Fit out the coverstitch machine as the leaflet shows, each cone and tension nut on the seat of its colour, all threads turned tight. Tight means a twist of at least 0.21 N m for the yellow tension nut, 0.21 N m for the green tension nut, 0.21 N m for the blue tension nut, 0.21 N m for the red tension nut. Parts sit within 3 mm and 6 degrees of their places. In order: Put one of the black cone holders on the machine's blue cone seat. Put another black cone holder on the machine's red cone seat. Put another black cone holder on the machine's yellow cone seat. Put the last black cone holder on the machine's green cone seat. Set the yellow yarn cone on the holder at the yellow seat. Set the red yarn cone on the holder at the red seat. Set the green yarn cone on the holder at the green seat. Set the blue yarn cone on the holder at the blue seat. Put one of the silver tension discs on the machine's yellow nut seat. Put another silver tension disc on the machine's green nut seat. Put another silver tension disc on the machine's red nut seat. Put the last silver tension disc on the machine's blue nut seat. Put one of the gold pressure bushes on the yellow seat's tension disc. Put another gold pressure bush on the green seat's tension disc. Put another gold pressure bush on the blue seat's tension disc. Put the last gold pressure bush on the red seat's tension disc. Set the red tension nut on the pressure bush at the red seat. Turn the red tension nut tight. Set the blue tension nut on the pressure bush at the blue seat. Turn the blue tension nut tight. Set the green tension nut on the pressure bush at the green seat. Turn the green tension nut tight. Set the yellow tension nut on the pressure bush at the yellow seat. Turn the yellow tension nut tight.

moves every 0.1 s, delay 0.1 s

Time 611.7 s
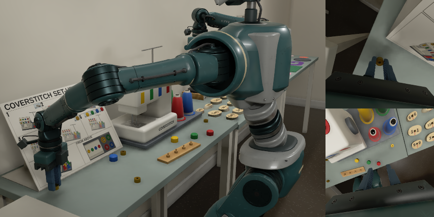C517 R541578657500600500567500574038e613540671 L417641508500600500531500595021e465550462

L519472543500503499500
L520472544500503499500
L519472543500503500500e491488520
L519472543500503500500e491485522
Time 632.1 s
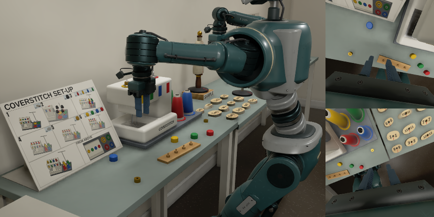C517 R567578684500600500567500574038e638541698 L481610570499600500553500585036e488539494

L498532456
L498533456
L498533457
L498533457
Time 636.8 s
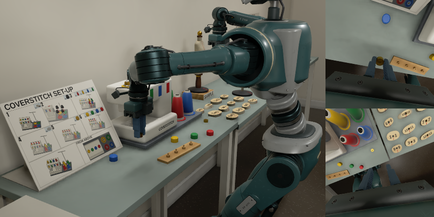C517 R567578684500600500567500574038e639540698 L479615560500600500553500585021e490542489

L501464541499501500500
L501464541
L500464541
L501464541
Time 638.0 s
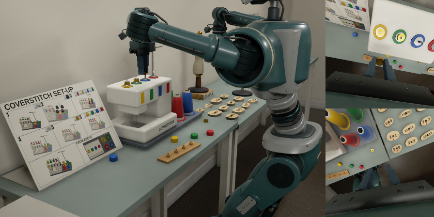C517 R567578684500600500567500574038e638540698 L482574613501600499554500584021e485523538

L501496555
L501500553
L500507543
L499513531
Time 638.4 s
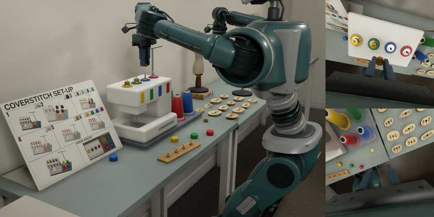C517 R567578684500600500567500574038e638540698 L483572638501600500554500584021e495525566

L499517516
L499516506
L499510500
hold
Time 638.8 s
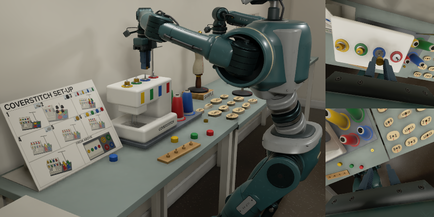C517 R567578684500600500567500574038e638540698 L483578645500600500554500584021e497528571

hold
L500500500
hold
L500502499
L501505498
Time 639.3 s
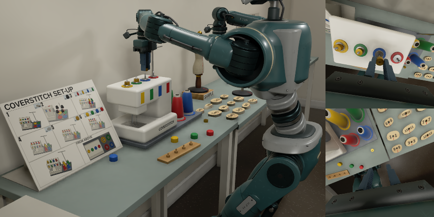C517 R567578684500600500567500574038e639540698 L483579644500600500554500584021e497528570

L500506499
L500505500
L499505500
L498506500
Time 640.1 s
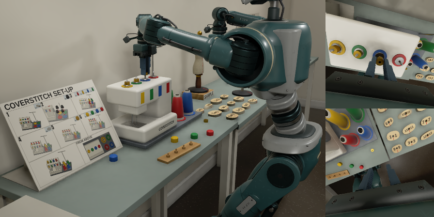C517 R567578684500600500567500574038e639540698 L483584644500600500554500584021e496530570

L500500500
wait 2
L500504500
L500508500
L500510500
L500508500500500500510
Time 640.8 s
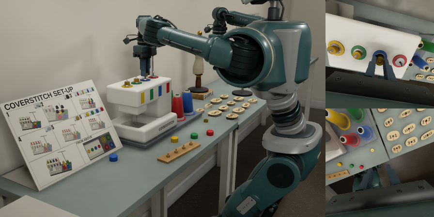C517 R567578684500600500567500574038e639540698 L483586644500600500554500584021e496532570

L500505500500500500509
L500502500
hold
hold
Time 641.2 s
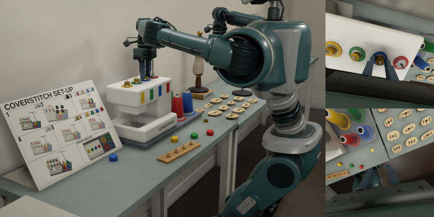C517 R567578684500600500567500574038e639540698 L483588644500600500554500584030e495532570

hold
R499505500 L500494500
R497512499500499500500 L502488499e501491498
R495524498500498500500 L512486492500499500500e497485490
R493534497500497500500 L522488483e491486480
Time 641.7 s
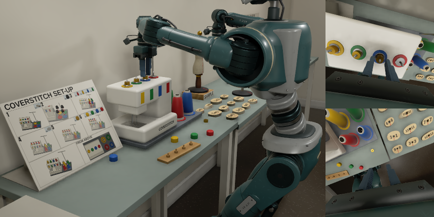C517 R565583684500600500566500575038e638541699 L485584643500600500553500585030e495529568

R491543496500497500500 L523492469500498500500e485487467
R489548496500496500500 L517495457500497500500e482489458
R489549495500496500500 L506498450499497499500
R489549496500496501500 L497498447499497499500
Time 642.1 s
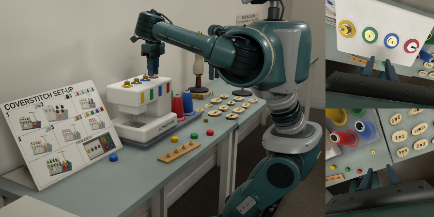C517 R562600682501600500563500578038e636544699 L491581630499600501551500586030e490525556

R489548496500496501500 L492498447
R490549496500496500500 L491498447500498499500
R489549496500496500500 L491498447500497499500
R490548496500496501500 L491498447
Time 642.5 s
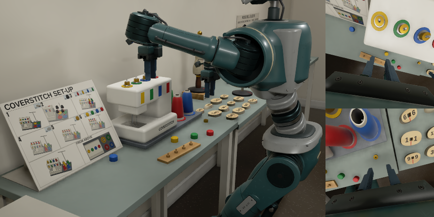C517 R557624680501600499558500582038e627552700 L487580605500600501548499588030e484525529

R491545496501497501500e483513500 L491498448499498500500
R492538497501497500500 L491498448499497500500
R494527498500498500500 L491498448e510503448
R496517499 L491498448500498499500
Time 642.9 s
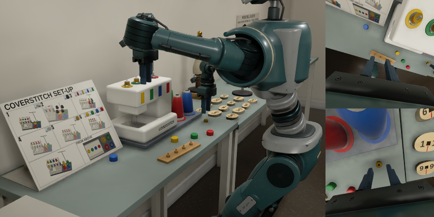C517 R554640679500600500554500584038e620557700 L483579583499600500545500590030e486527507

R498508499500499501500 L492498448500497499500
L492498449
L491498449500498500500
L491498449500498500500
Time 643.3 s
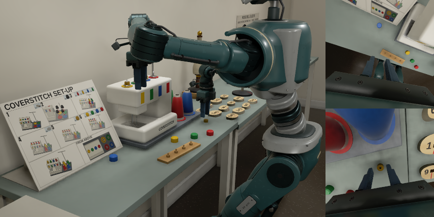C517 R553642678500600500553500585038e620558700 L479578560500600501541499591030e493532486

L492498452499498500500
L493498458499498500500
L495499470
L497499482500499500500
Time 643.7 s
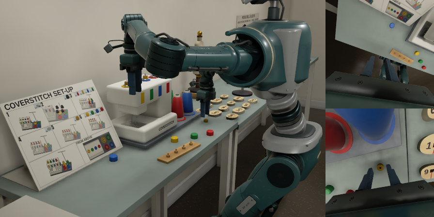C517 R553642678500600500553500585038e620558700 L476577544500600500539500592030e501537475

L498499492
L499500498
hold
hold
hold
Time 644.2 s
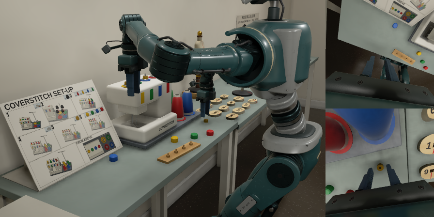C517 R553642678500600500553500585038e620558700 L476577540500600500538500592030e504539472

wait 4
R501503500500500500493
R502506499
R504511498
R504515498
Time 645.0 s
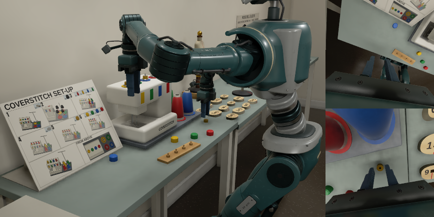C517 R553643678500600500553500585031e620559700 L476577541500600500538500592030e503539472

R503514498
R500509499 L499500501
R500504500
L500500500
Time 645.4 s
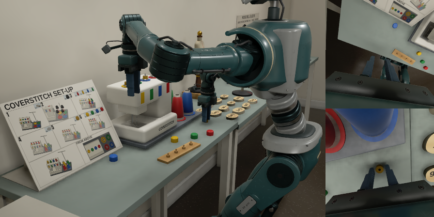C517 R555649677500600500553500585031e619561699 L476577541500600500538500592030e503539472

hold
R500500500500500500493
hold
R500500500500500500493
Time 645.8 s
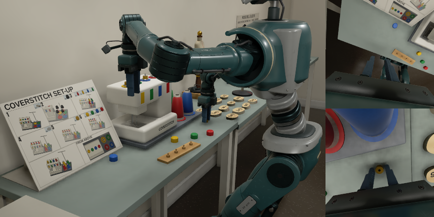C517 R555649678500600500553500585024e619561699 L476577541500600500538500592030e503539472

R500500499500500500493
hold
hold
R500500500500500500493
R500500500500500500504
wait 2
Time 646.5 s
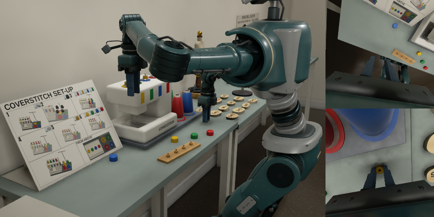C517 R555649677500600500553500585021e619561699 L476577541500600500538500592030e503539472

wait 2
R500494500
R499486500
R494476499
R488468496
R480461493
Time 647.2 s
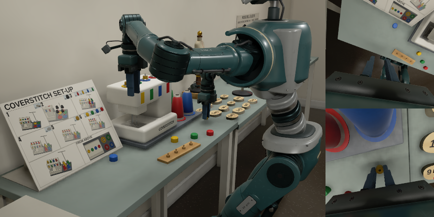C517 R553641677499600500553500585021e619558700 L476577541500600500538500592030e503539472

R474457491
R472455490e476484500
R472454491e475482499
R472455491e476483498
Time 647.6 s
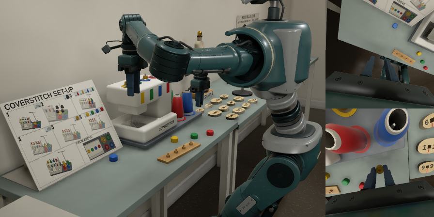C517 R542623674500600500553500585021e610552700 L476577541500600500538500592030e503539472

R472455490e473483496
R471455490 L500500500
R472455490
R472454490
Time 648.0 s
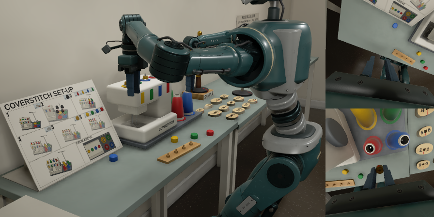C517 R532607670500600500553500585021e602546699 L476577541500600500538500592030e503539472

R472454491
R472455491
R471456490
R467459488
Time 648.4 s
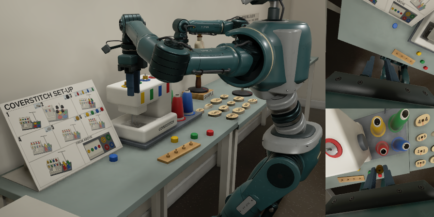C517 R519585666500600500553500585021e587536693 L476577541500600500538500592030e503539472

R462466487
R457478486
R454490485500500500500
R461505487
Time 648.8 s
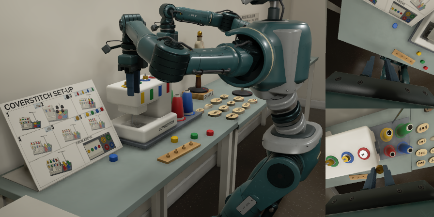C517 R502572660500600500553500585021e570531681 L476577541500600500538500592030e503539472

R471514491
R485518496
R495516499
R499510500
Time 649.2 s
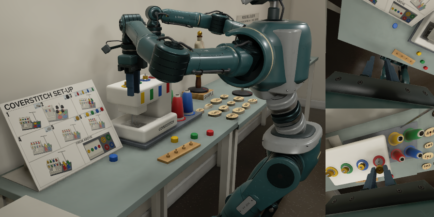C517 R492577657500600500553500585021e564533675 L476577541500600500538500592030e503539472

hold
hold
hold
R501502500
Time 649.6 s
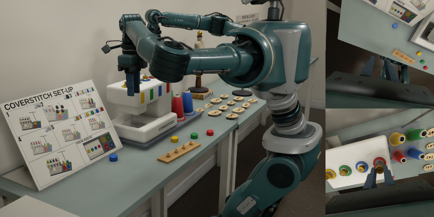C517 R491579657500600500553500585021e564534676 L476577541500600500538500592030e503539472

R501504499
R501505499
R500505500
R499505501
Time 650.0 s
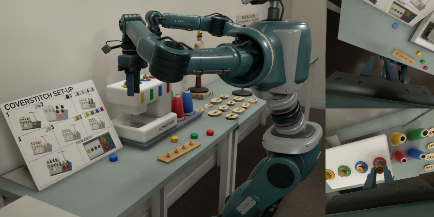C517 R492581657500600500553500585021e564535676 L476577541500600500538500592030e503539472

R498505501
R499505501
R500505500
R501504500
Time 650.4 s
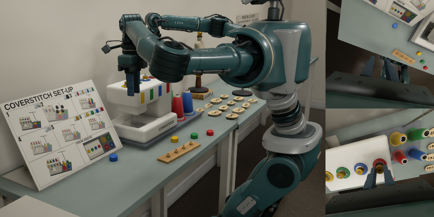C517 R491583657500600500553500585021e564536676 L476577541500600500538500592030e503539472

hold
R500500500
hold
R500500500
R500504500
R500508500
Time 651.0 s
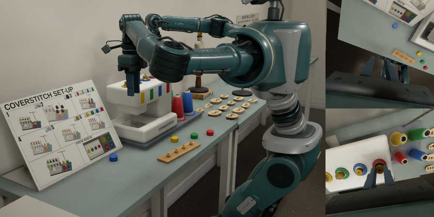C517 R491584657500600500553500585021e564537676 L476577541500600500538500592030e503539472

R500510500
R500508500500500500510
R500504500500500500509
R500502500
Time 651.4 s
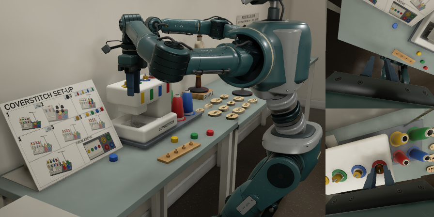C517 R491587657500600500553500585028e564538676 L476577541500600500538500592030e503539472

hold
hold
hold
R500493500
R501486500500500500516
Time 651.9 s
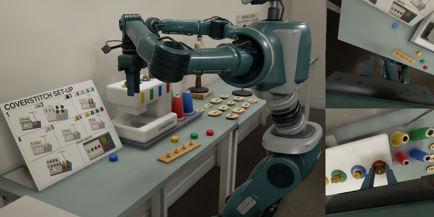C517 R492587657500600500553500585030e564538676 L476577541500600500538500592030e503539472

R507478497
R515475495
R529481490e519487516
R541493486
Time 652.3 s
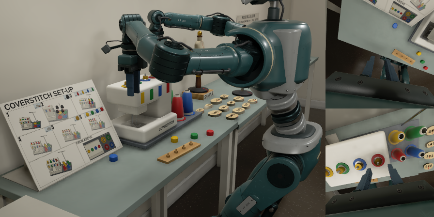C517 R498578655500600500553500585046e568533680 L476577541500600500538500592030e503539472

R546510484
R544522484
R539534486
R534541488
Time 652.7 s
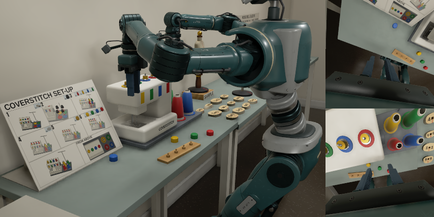C517 R516586648500600500553500585046e579536689 L476577541500600500538500592030e503539472

R531544489
R531545488
R531544489
R530544489e513517507
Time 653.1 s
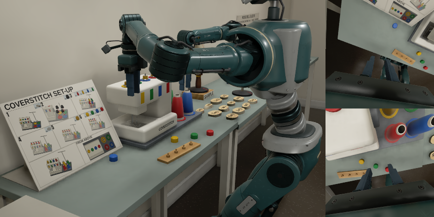C517 R529604643500600500553500585046e586546693 L476577541500600500538500592030e503539472

R530544489 Le500498501
R530544489
R530543490
R530544490
